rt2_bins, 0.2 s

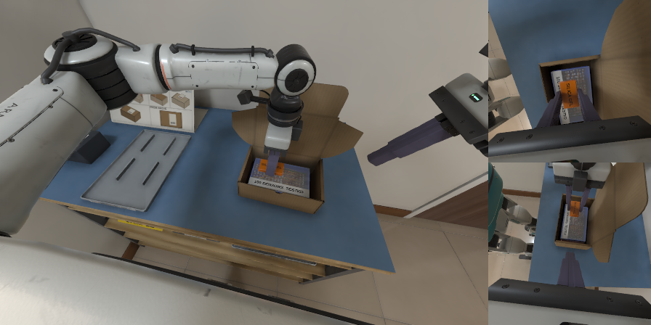R 434 -218 213, 5 43 -90, 100 -7 2, 0. L 452 -1 112, 4 1 -100, 100 -5 4, 39. Base. Head 12 50. Camera 145 16 478, 63 13 -77, 21 -98 0

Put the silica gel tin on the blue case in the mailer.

0 128 128 128 128 128 128 255 129 108 111 128 130 126 189 128 128 128 128 128
